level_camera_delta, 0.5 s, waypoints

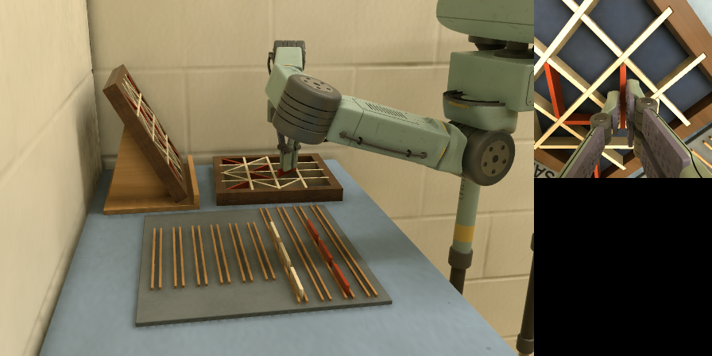R 49 400 1293, 0 100 0, 78 0 -62, 5. Base. Camera 1281, 0 32 95, 100 0 0

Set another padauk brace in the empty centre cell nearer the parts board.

R499512499500500500495
